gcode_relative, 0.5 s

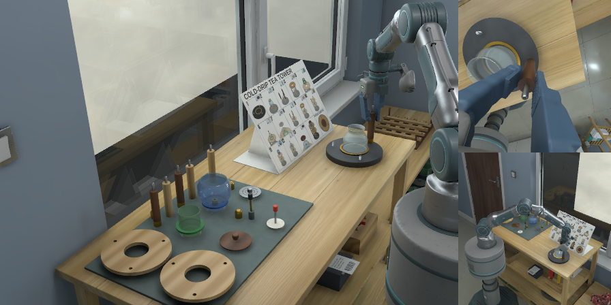R 446 -542 124, 0 0 -100, -61 -80 0, 23. Base. Camera -190 1222 946, 52 -72 -46, -82 -57 -4

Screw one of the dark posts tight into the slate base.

G91 G1 X8.9 Y-3.7 Z-0.1 A0.3 B0.2 C44.0 S37.6
